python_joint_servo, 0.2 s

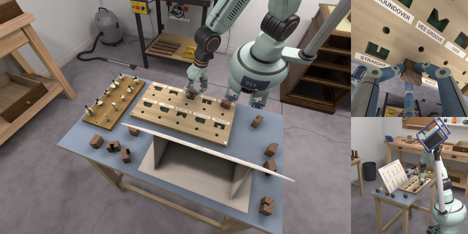R joints 37 19 117 8 27 48, 336 -288 43, 8 -12 -99, -2 -99 12, 26, tips 0 -20 146, 19 9 146, -19 10 147. Torso joints 215. Base. Camera 912 -146 612, -57 -23 -79, -36 93 -1
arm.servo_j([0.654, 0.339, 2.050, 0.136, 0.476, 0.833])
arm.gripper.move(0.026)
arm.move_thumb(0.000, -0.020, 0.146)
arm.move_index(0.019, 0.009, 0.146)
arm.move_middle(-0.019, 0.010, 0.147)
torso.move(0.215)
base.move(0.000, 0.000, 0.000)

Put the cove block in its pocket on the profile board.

arm.servo_j([0.652, 0.343, 2.055, 0.137, 0.467, 0.833])
arm.gripper.move(0.011)
arm.move_thumb(0.000, -0.018, 0.145)
arm.move_index(0.012, 0.008, 0.144)
arm.move_middle(-0.011, 0.008, 0.144)
